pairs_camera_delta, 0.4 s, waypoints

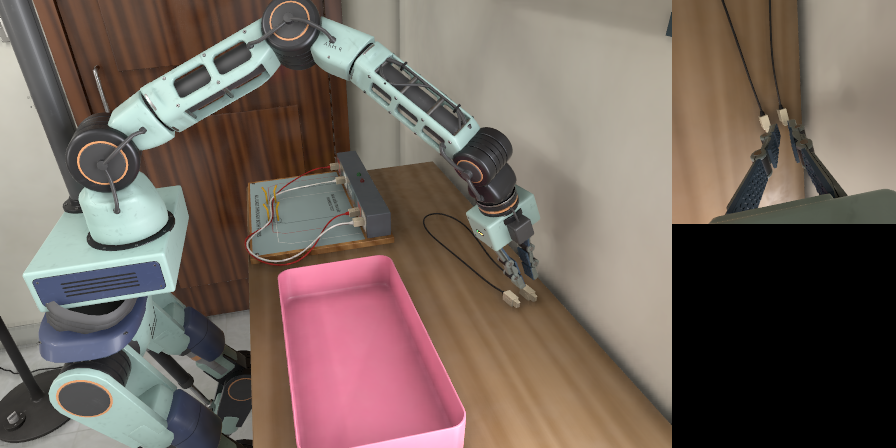R 343 90 893, 44 68 58, 81 -58 6, 17. Base. Camera 621, -7 -86 -50

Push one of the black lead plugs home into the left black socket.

position x=+6 y=+2 z=-2 rotation rx=+0.1 ry=+1.7 rz=-0.2 | base forward=+0 left=+0 turn_left=+0.0
